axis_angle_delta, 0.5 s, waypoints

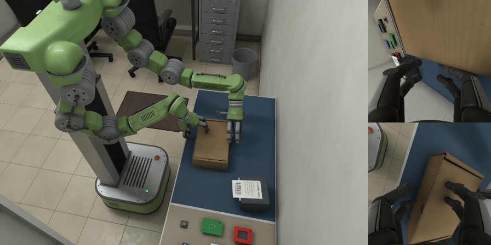R 470 -32 62, 35 17 -92, 83 40 39, 64, tips 19 -41 146, 18 39 147, -18 40 147, -18 -37 147. L 645 -56 74, 10 -70 -71, 15 71 -68, 31, tips 19 23 146, 18 -24 147, -18 -24 147, -18 23 146. Base. Camera 607 -771 1091, -16 60 -79, 98 21 -5

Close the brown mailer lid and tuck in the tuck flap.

right position: -0.2 -0.1 -0.7; rotation: 0.42 -0.91 0.00 1.5; gripper: 4.9; thumb: 0.0 0.3 0.1; index: 0.0 -0.6 -0.1; middle: 0.0 -0.2 0.0; ring: 0.0 0.0 0.0
left position: 0.0 0.0 0.0; rotation: -0.05 0.32 0.95 0.1; gripper: 3.1; thumb: 0.0 0.0 0.1; index: 0.0 -0.1 0.0; middle: 0.0 0.0 0.0; ring: 0.0 0.0 0.0
base: 0.0 0.0 0.0
